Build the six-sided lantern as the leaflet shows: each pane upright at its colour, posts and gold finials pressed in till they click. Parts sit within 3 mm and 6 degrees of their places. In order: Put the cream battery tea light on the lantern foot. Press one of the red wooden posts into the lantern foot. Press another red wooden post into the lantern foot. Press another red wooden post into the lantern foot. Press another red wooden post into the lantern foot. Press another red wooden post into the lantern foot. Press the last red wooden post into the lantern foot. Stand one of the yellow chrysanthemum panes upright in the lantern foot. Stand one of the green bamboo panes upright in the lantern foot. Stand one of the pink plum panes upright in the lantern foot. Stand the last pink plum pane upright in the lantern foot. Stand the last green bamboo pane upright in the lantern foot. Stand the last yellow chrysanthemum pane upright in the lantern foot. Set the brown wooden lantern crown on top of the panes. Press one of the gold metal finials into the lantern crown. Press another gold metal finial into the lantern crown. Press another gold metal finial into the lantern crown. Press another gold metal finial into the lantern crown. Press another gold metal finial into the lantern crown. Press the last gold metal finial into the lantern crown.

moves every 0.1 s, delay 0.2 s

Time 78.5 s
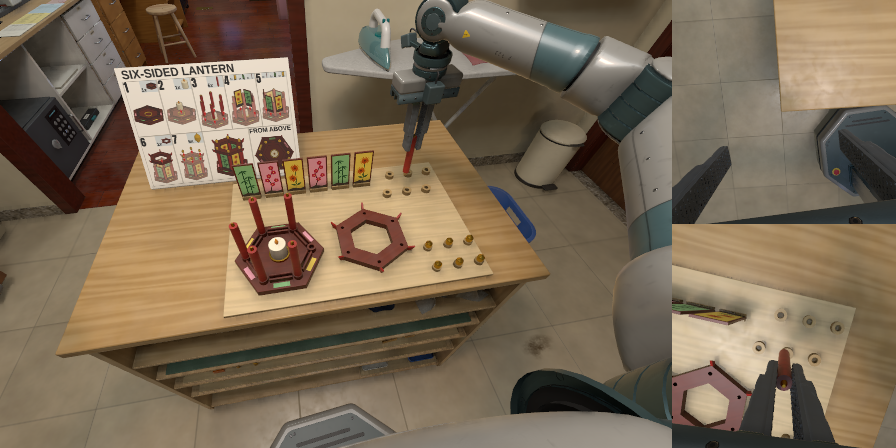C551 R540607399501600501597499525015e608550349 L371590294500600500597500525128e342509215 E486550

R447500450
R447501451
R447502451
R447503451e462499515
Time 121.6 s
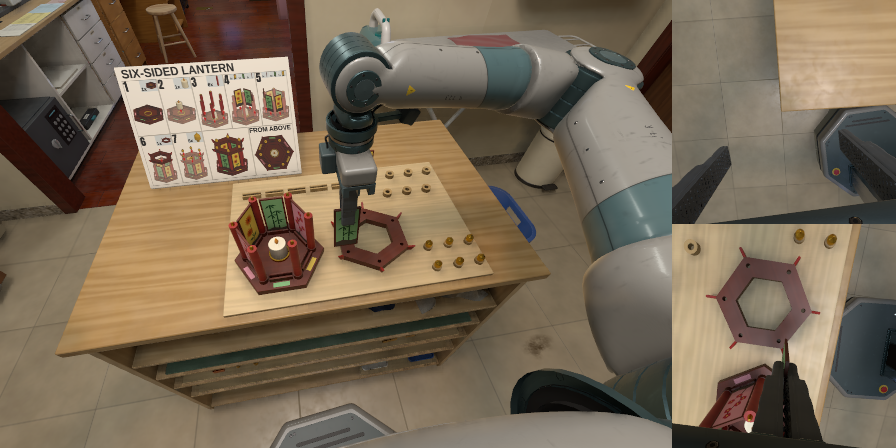C551 R502606340500600501517501402003e582550359 L371589294500600500597500525128e342509215 E486550

R451505459
R448508470
R450509482
R460509496
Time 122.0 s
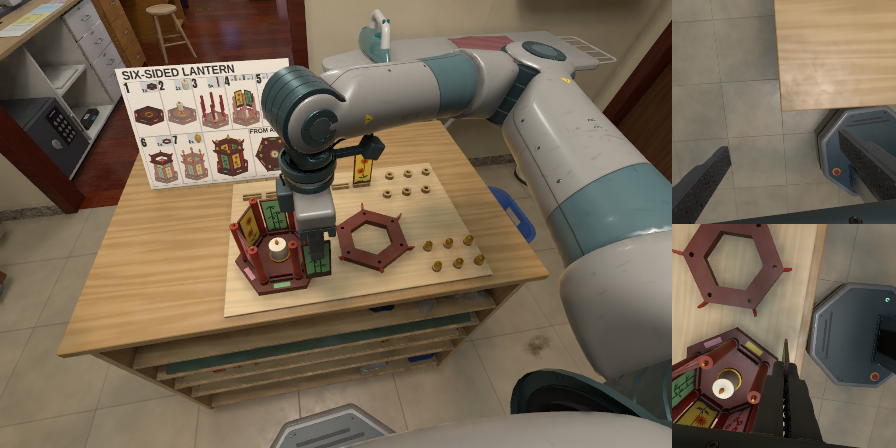C551 R487608324501600500517500402003e559551362 L371590294500600500597500525128e343509215 E486550

R472508506
R486505509
hold
R500500501
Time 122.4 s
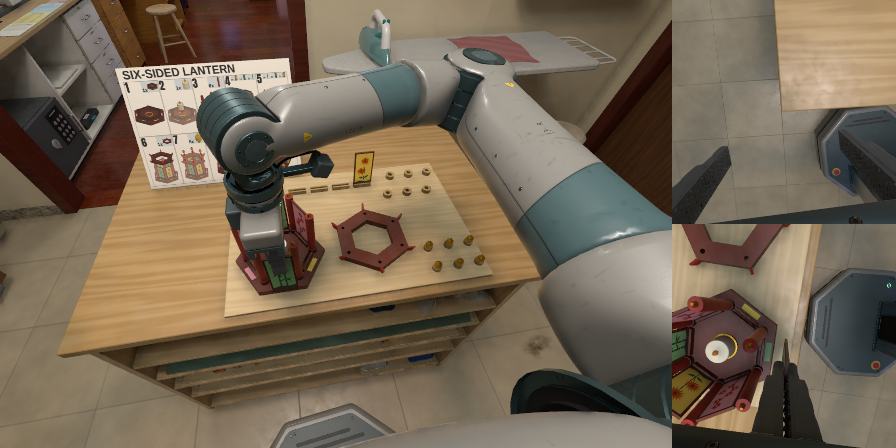C551 R474611323501600500517500402003e548553362 L371590294500600500597500525128e343509215 E486550

hold
hold
R499501511
R497502522
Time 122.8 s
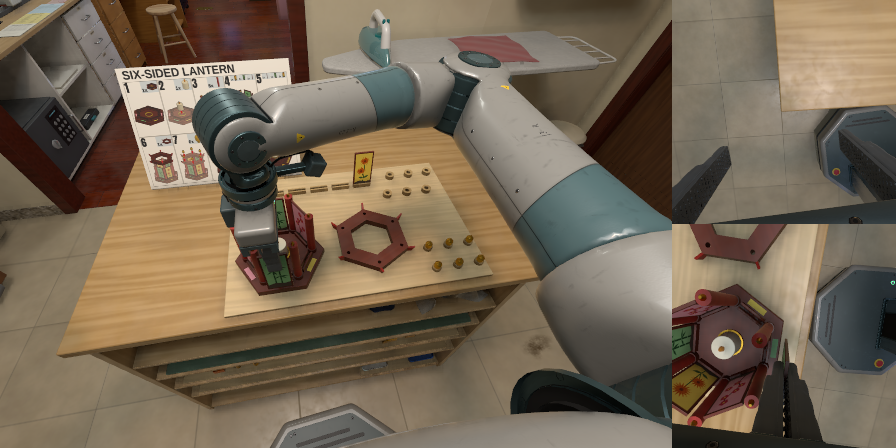C551 R473612324500600500517500402003e548553362 L371590294500600500597500525128e343509215 E486550

R497503525
R498504519
R499506509501500499500
R500507503
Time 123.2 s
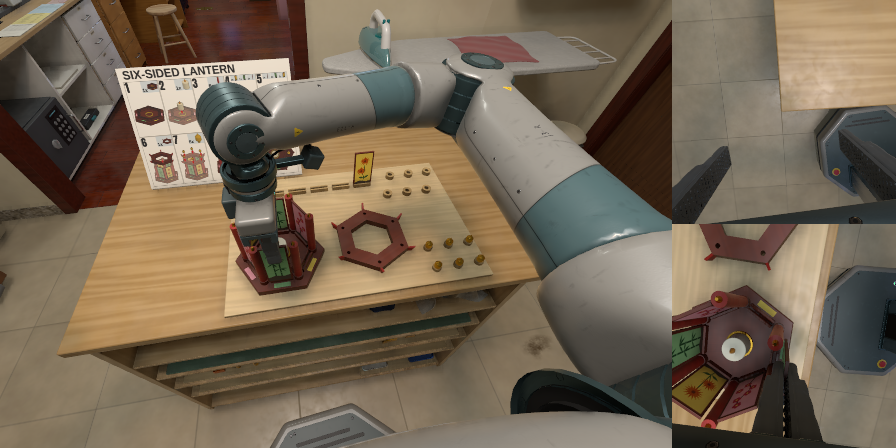C551 R472613329500600500517500402003e550554362 L371590294500600500597500525128e343509215 E486550

R499505500
R499503499
R499501499500500502500
R500500499500500504500
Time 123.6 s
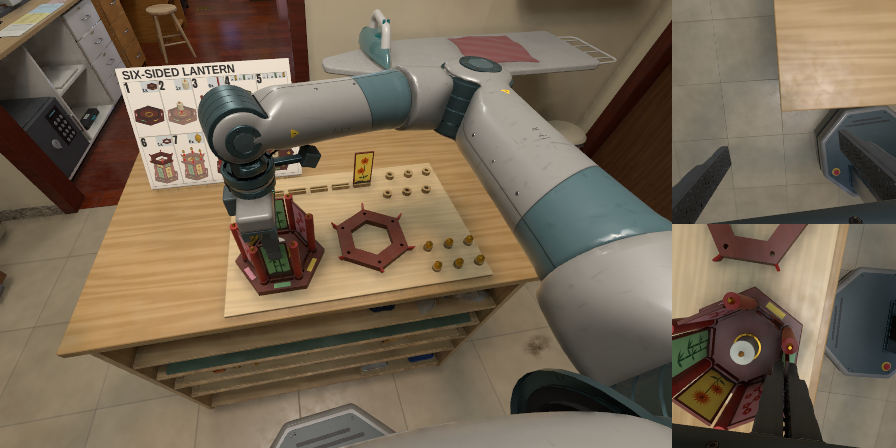C551 R471615332501600500517500402003e549555362 L371590294500600500597500525128e343509215 E486550

R501501499
R501502499500500502500
R501505499
R501508500500501500500
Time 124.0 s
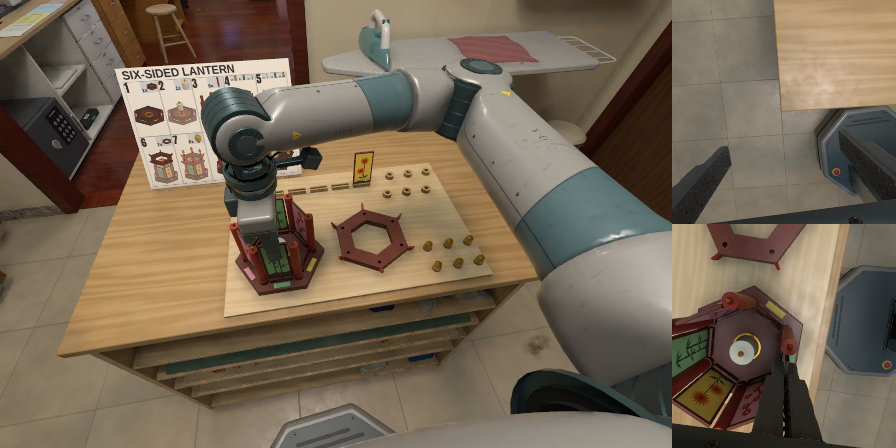C551 R471616332500600500517500402003e550556362 L371590294500600500597500525128e342509215 E486550

hold
R501503500500500500500
hold
hold
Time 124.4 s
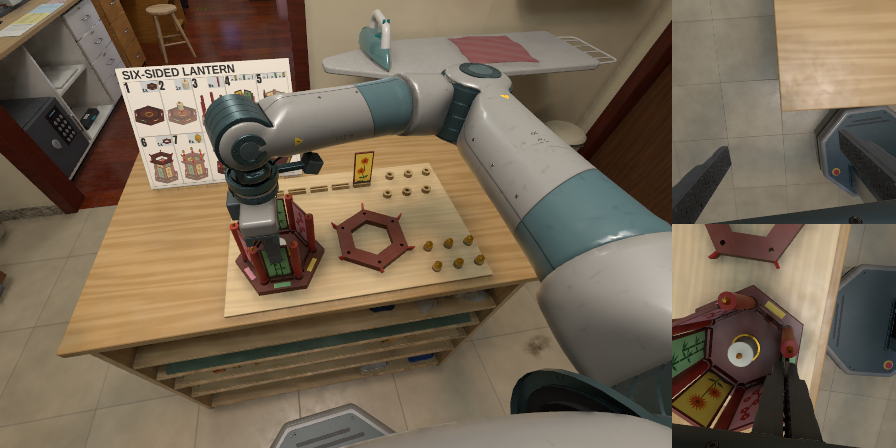C551 R471618332500600500517500401003e551557361 L371590294500600500597500525128e343509215 E486550

hold
R501499499500500500514
R501499499500500500506
hold
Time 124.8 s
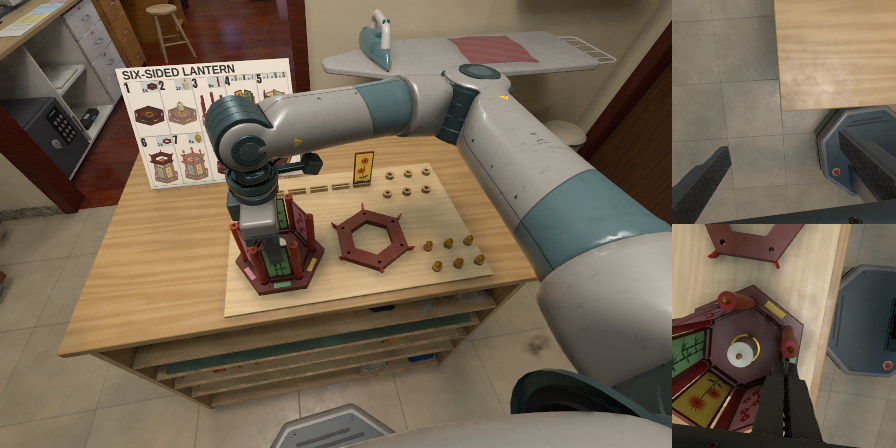C551 R471618332500600500517500401008e550557362 L371590294500600500597500525128e343509215 E486550

hold
hold
R502497499
R501494499
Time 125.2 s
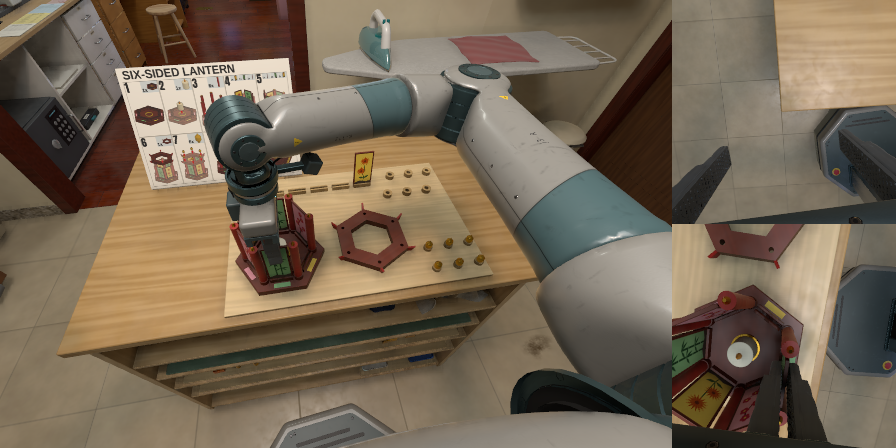C551 R471618332500600500517500401008e550557361 L371590294500600500597500525128e343509215 E486550

R501488500
R501480500500500500512
R501470500
R504465503
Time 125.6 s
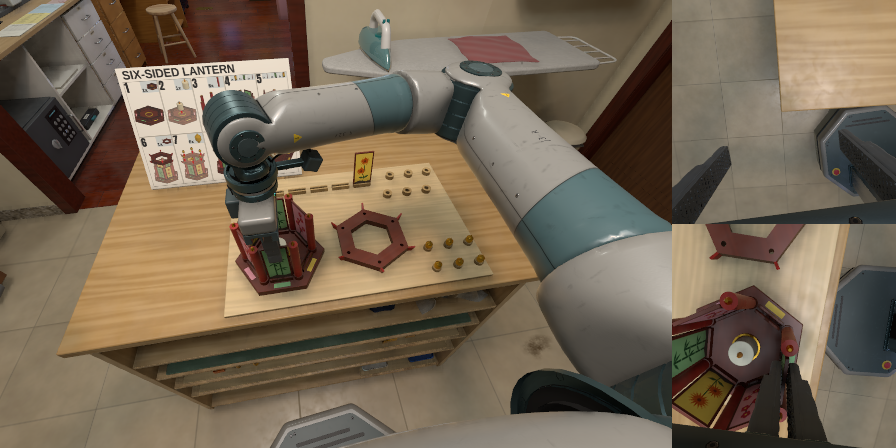C551 R471615332500600500517500401020e550555362 L371590294500600500597500525128e343509215 E486550

R509467511
R517474524500500500504
R526482540
R532488551
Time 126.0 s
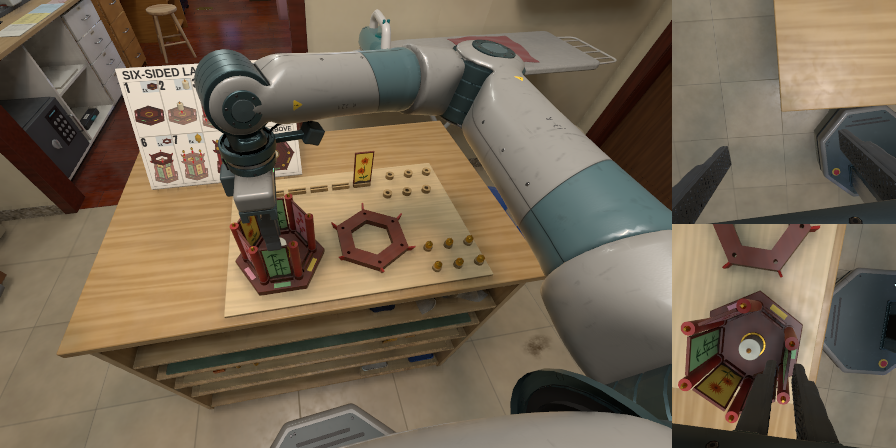C551 R474604335500600500517500401024e553549362 L371590294500600500597500525128e343509215 E486550

R536493556
R537497557
R537500558
R537502558
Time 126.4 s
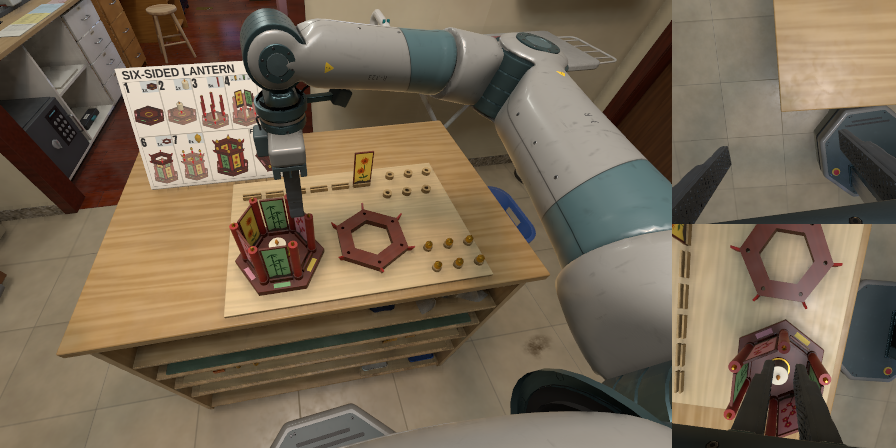C551 R484601353500600499517499401024e568548361 L371590294500600500597500525128e342509215 E486550

R537504558
R537505557
R537506558
R537507558e520501495
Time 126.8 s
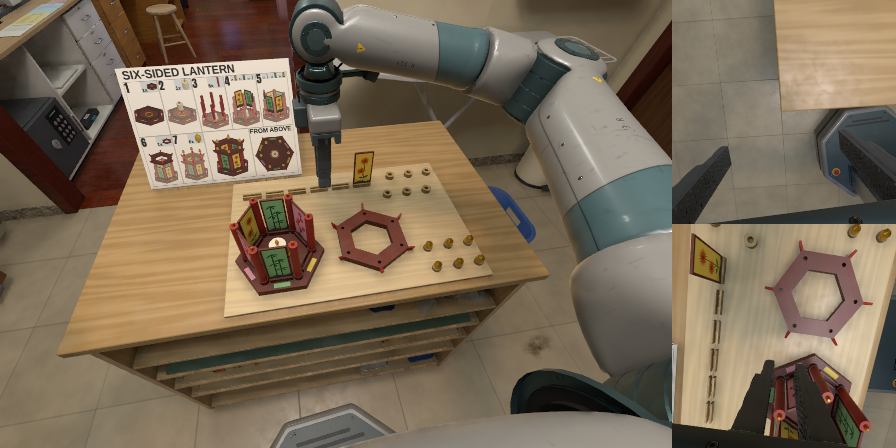C551 R495602371500600499517499402024e577549360 L371590294500600500597500525128e342509215 E486550

R537508558
R536509556
R534510553
R530511545
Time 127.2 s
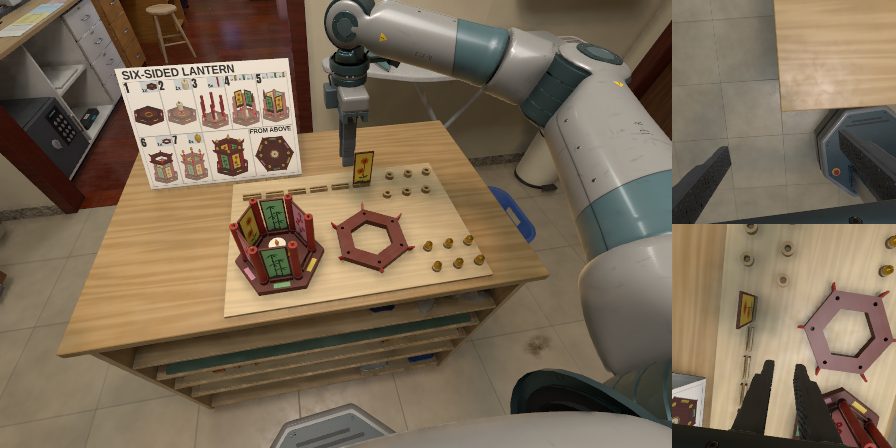C551 R507605391500600499517499402024e584550358 L371590294500600500597500525128e342510215 E486550

R523512535
R515510523
hold
hold
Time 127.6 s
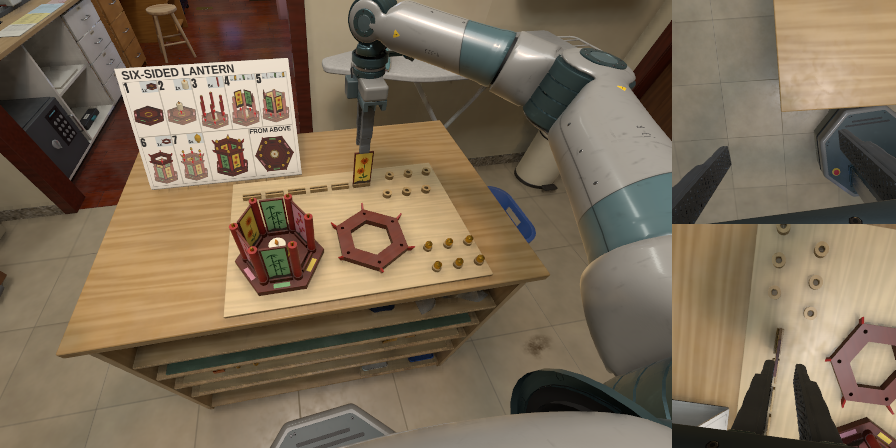C551 R517609406500600499517499401024e586552358 L371590294500600500597500525128e342510214 E486550

hold
hold
hold
R501512499
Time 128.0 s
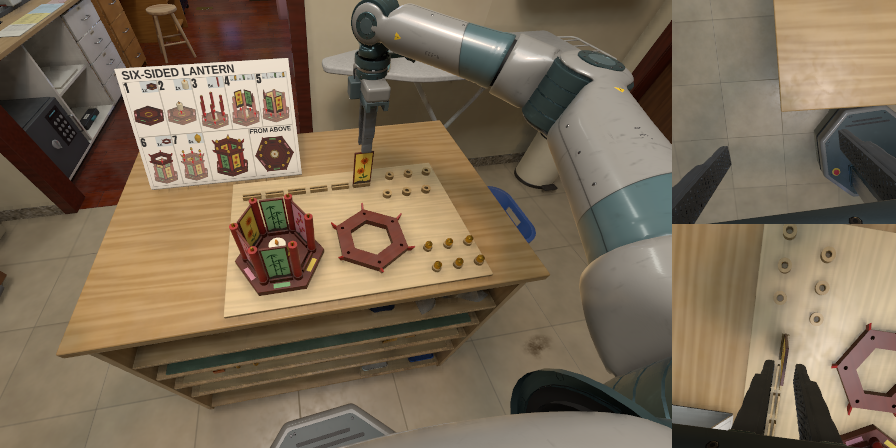C551 R517610408500600500517500401024e586552358 L371590294500600500597500525128e342510214 E486550

R501525499
R502534498500501500500
R501530499
R501520499
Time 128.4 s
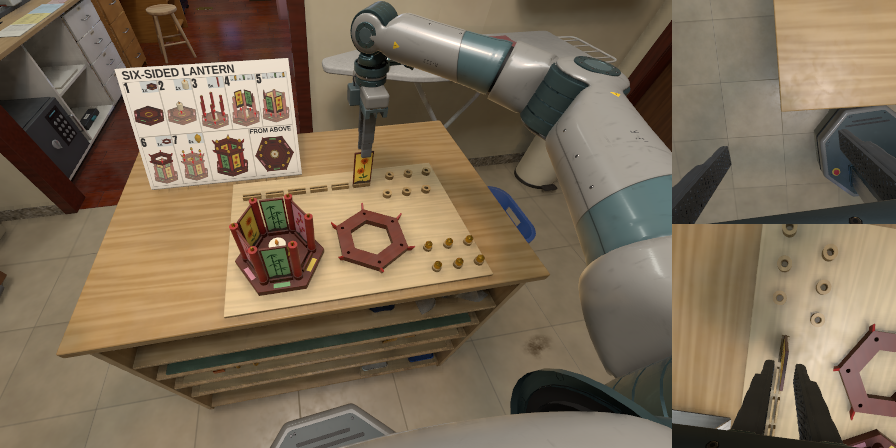C551 R517615407501600500517500401024e586554358 L371590294500600500597500525128e342510215 E486550

hold
hold
R501500499500500501476
hold
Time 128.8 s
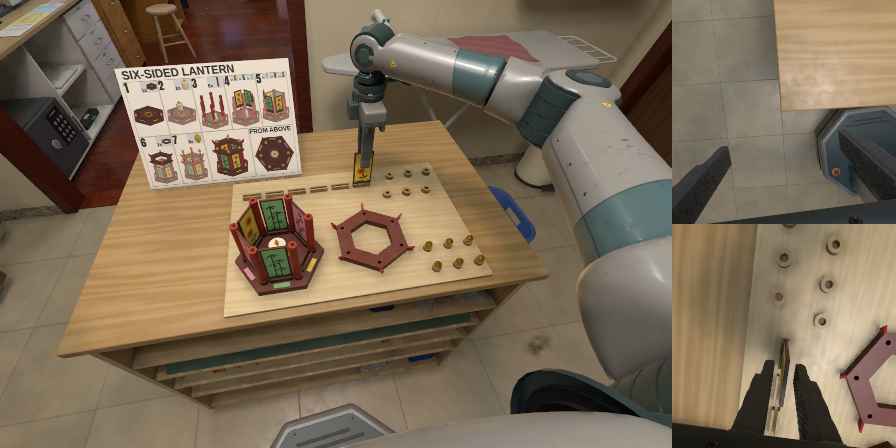C551 R517622407500600500516500401024e586558357 L371590294500600500597500525128e342510214 E486550

hold
R501499499
R501497499501499500500
R501484498501496500500
R500470495501493500500
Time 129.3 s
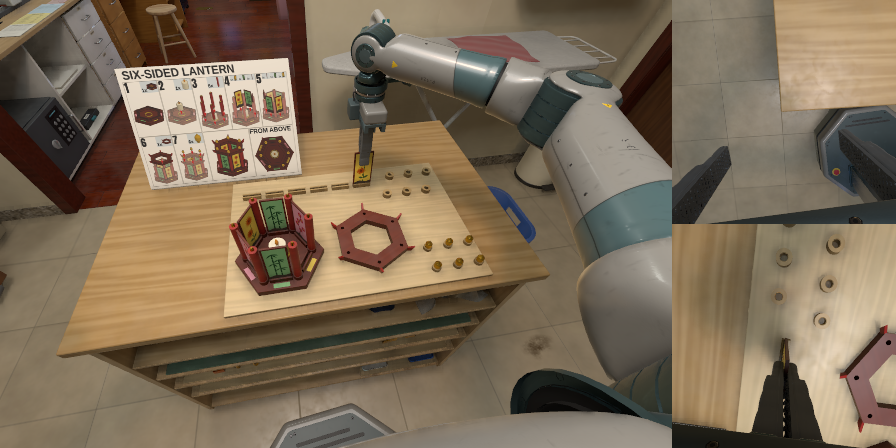C551 R517622407500600500516500401003e587558357 L371590294500600500597500525128e342510215 E486550

R497457486500487500500
R493454474500482500500
R488460460499479500500
R484469450499478500500
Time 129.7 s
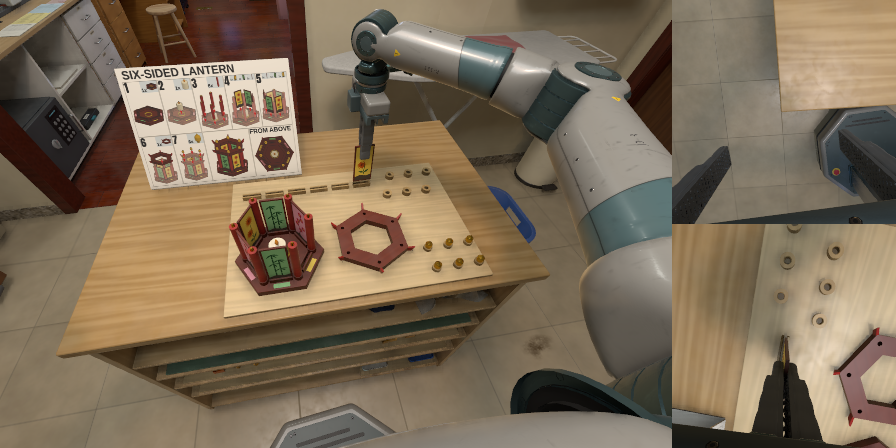C551 R517612405500600501526501403003e588552357 L371590294500600500597500525128e342510214 E486550

R482481442499477500500
R481490439499477499500
R480498438499477500500
R479503438499477500500
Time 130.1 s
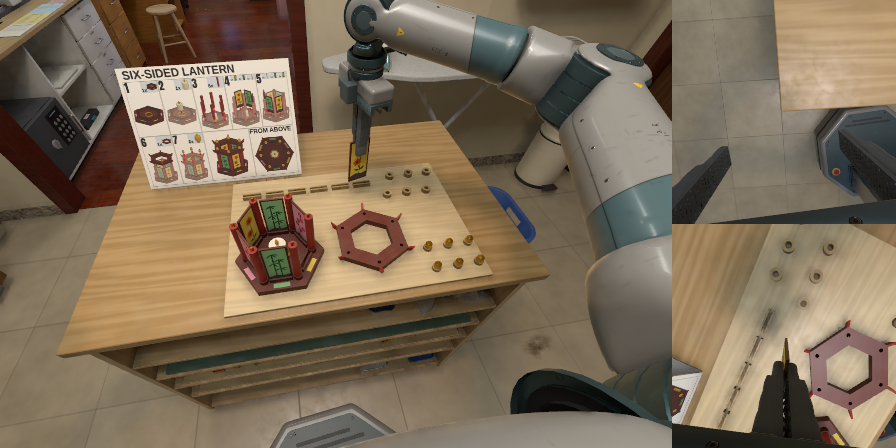C551 R512603391500600501547501412003e589549357 L371590294500600500597500525128e342510215 E486550

R479507438499477500500e490503503
R478509437499476500500
R478512438499476500500
R477514439499477500500
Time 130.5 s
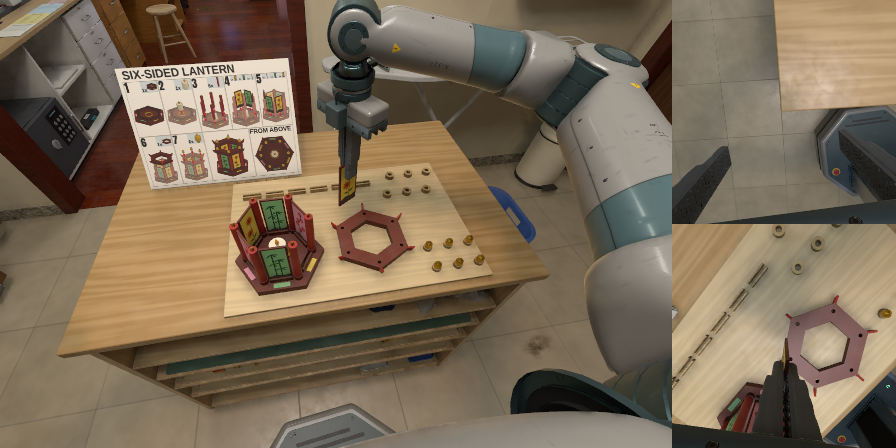C551 R504603368500600501572501430003e587550358 L371590294500600500597500525128e342509215 E486550

R478515443499478500500
R478515448499480500500
R480514459499483500500
R483512471499487500500
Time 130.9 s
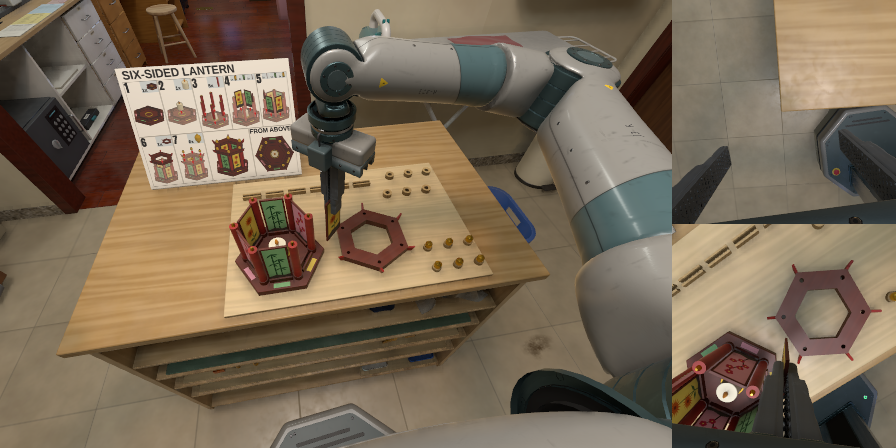C551 R497607351500600501586501449003e581552359 L371590294500600500597500525128e342509215 E486550

R490507484
hold
R500500497500499501500
R501500499
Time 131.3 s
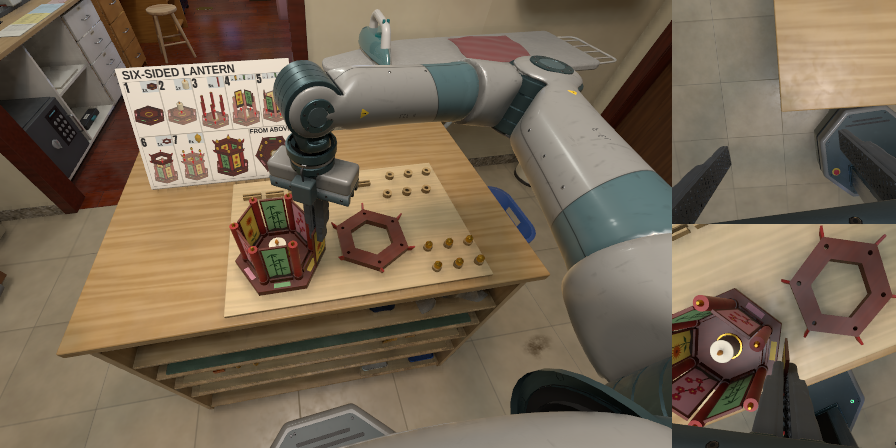C551 R491612339500600501593500464003e572555361 L371590294500600500597500525128e343509215 E486550

hold
hold
hold
R490500503
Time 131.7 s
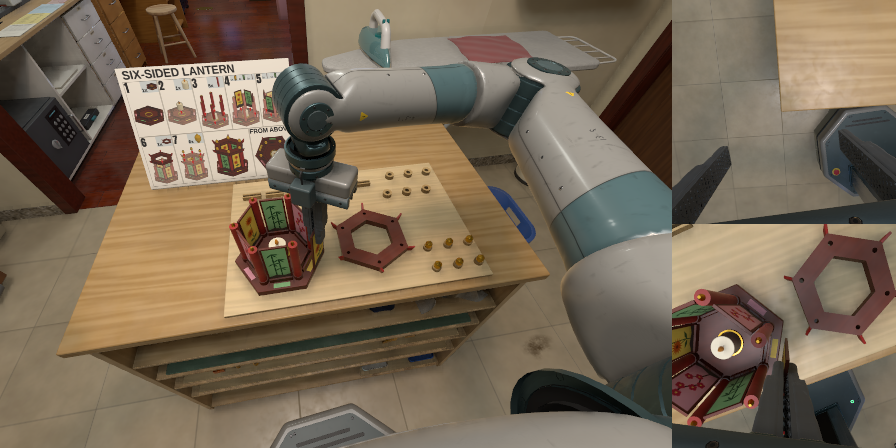C551 R491612339500600500594501465003e572555361 L371590294500600500597500525128e342509215 E486550

R479501507
R477503507
R483504505
R492506502501500500500
R498507500502499500500
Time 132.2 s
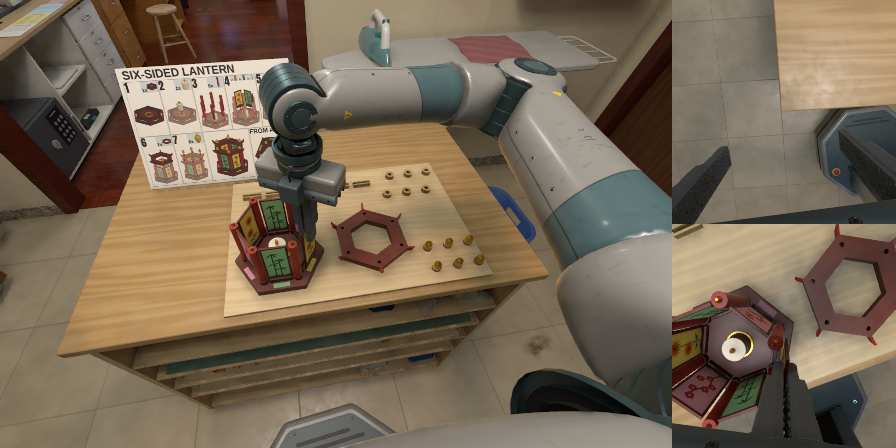C551 R485613341500600500594500465003e566556361 L371590294500600500597500525128e343509215 E486550

R500506499
R500503498500500500500
R500500498498500501500
R501499498497500501500
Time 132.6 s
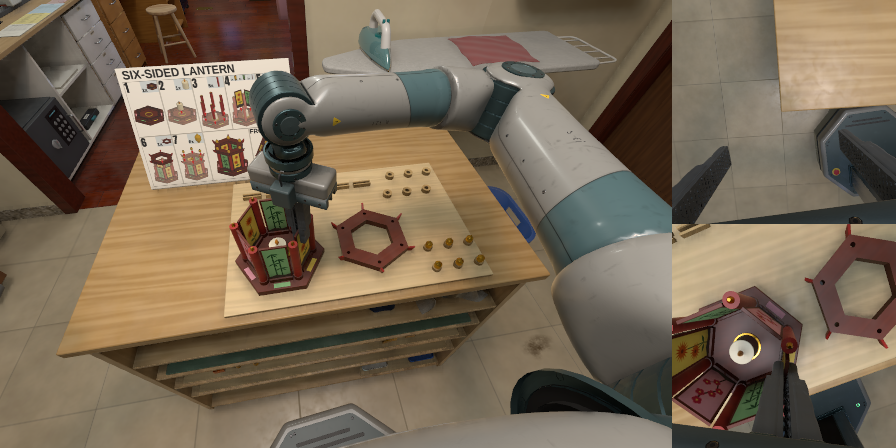C551 R483615341500600502594500466003e564557361 L371590294500600500597500525128e342509215 E486550

R501500499
R501502500499500501500
R501505500
R501508500501500500500
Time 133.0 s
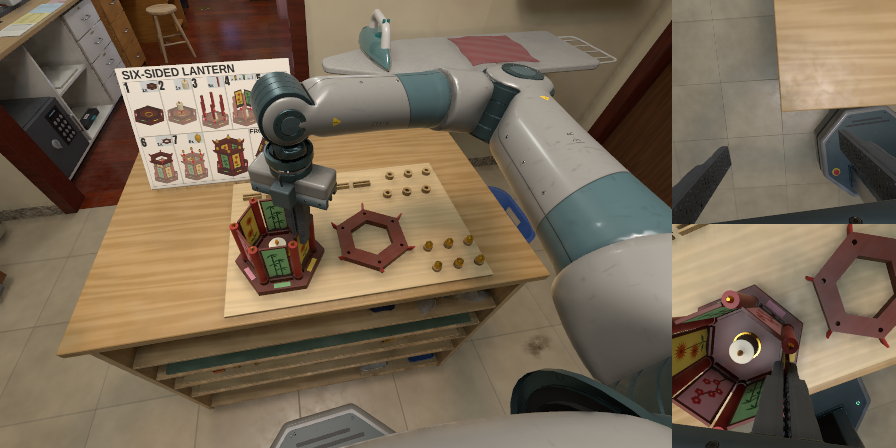C551 R483615341500600500594500466003e565557361 L371590294500600500597500525128e343509215 E486550

hold
hold
hold
R501500500
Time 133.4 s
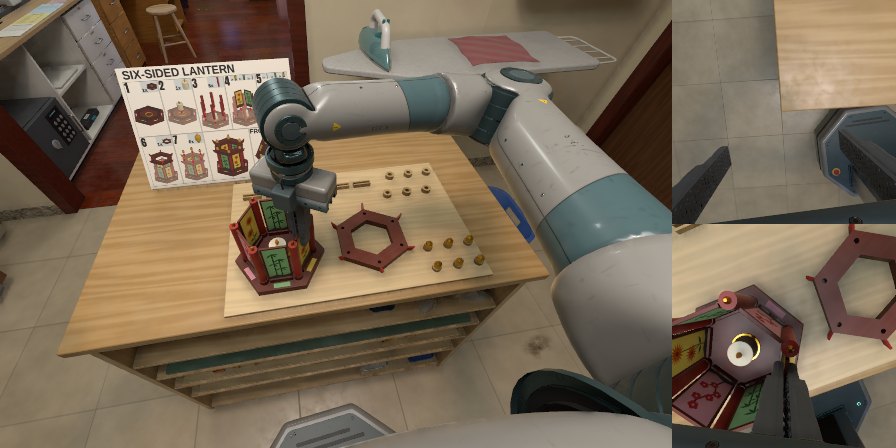C551 R483618341500600500594500466003e565559361 L371590294500600500597500525128e342509215 E486550

hold
hold
R501500499500500500514
R501500499500500500506
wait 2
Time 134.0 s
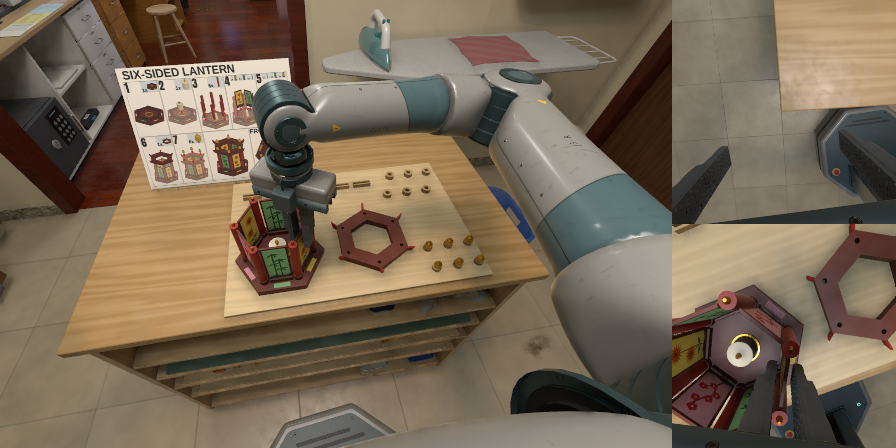C551 R483618341500600500594500466015e565559361 L371590294500600500597500525128e343509215 E486550

hold
hold
R501498500
R501497500
R501493500
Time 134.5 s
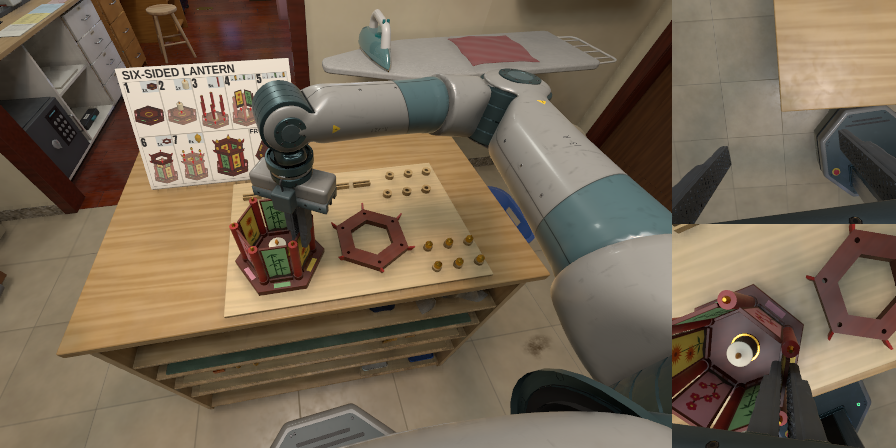C551 R483618341500600500594500466008e565559361 L371590294500600500597500525128e343509215 E486550

R502489499
R502480499500500500512
R501470499
R505464501500499500500e502475501
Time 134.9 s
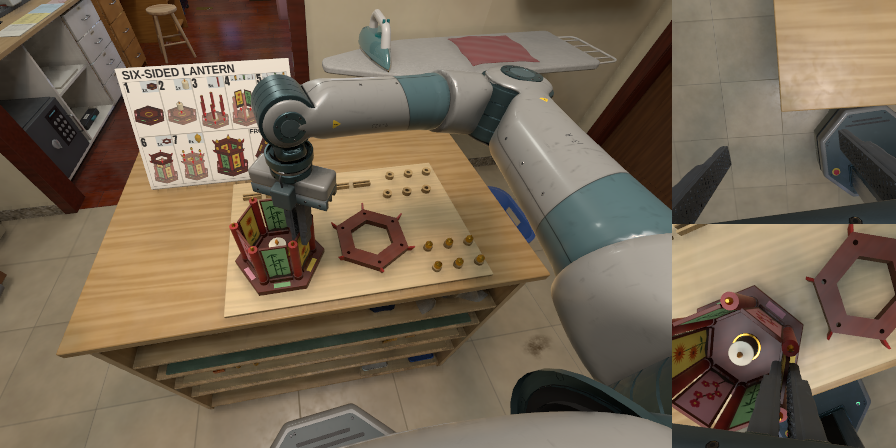C551 R483616341500600500594500466008e565558361 L371590294500600500597500525128e343509215 E486550

R511465503500496500500
R525471508500493500535
R539479514500490500500
R551487519500489500500
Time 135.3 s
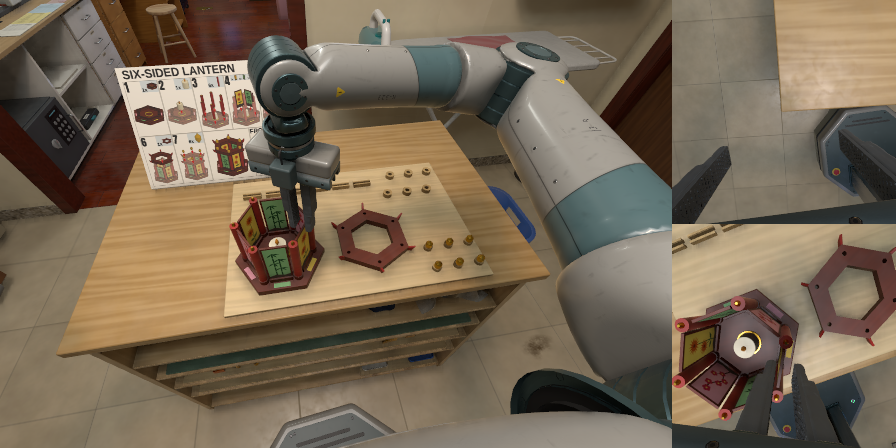C551 R486603343500600500595500469049e568549361 L371590294500600500597500525128e343509215 E486550

R557496521500488500500
R559503522500488500500
R559510522500487500500
R557516522500487499500e558510479
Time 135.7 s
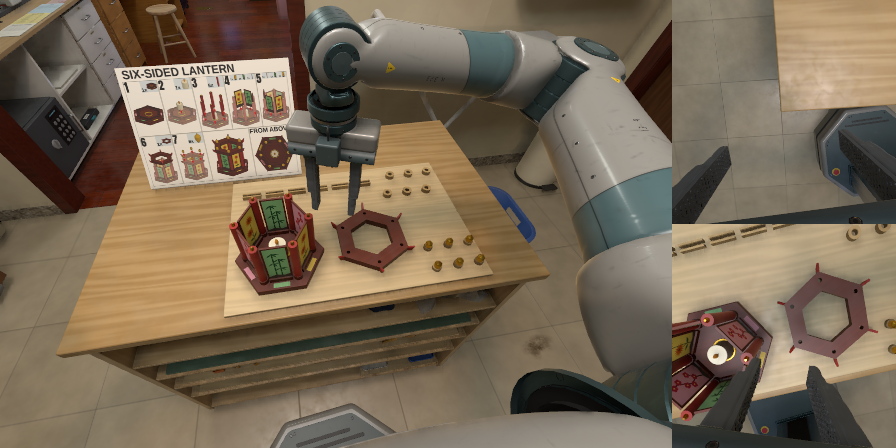C551 R504601350500600500598501483055e587549358 L371589294500600500597500525128e342509215 E486550

R555521521500487499500e555511477
R552528519500487499500e547515477
R548536518500487500500e543520476
R541542515501488500500
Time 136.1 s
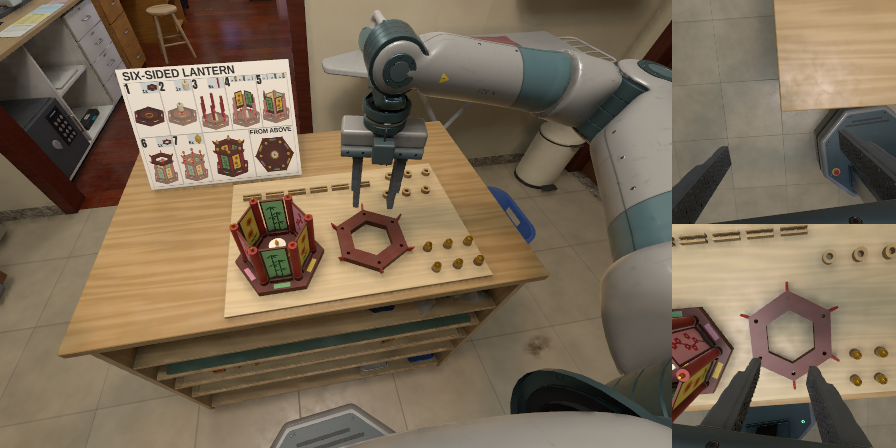C551 R520607356500600500600500496055e602553352 L371590294500600500597500525128e342510215 E486550

R532544512501489500500
R522543507501490499500
R512537504500492500500
R505526501500494500500
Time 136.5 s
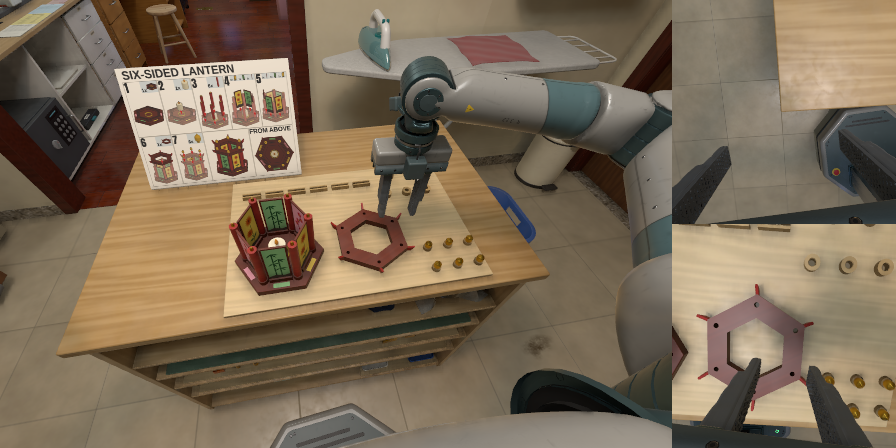C551 R533621362500600500599500510055e615559344 L370590294500600500597500525128e342509215 E486550

R502514500
hold
R501500499501500500500
hold
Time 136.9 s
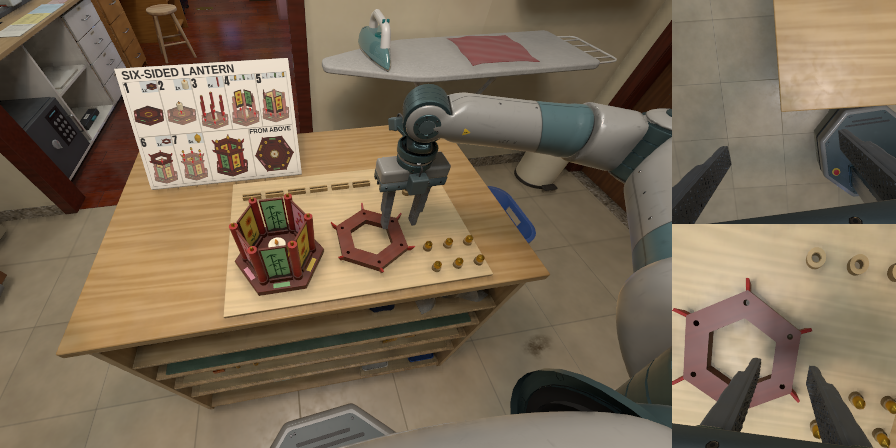C551 R535629362500600500599500517055e618564342 L371590294500600500597500525128e342509215 E486550

hold
R501513499
R501525500
R501533499
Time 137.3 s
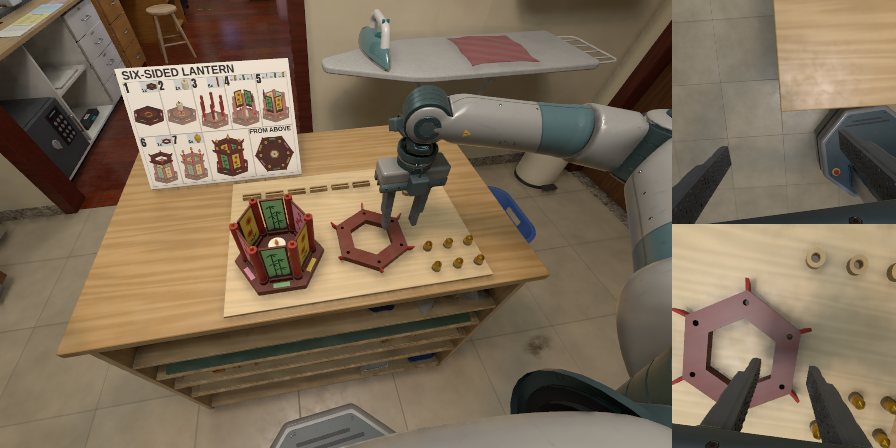C551 R535630362500600500599500517055e618565342 L371590294500600500597500525128e342509215 E486550

R501530500
R500520499
hold
hold
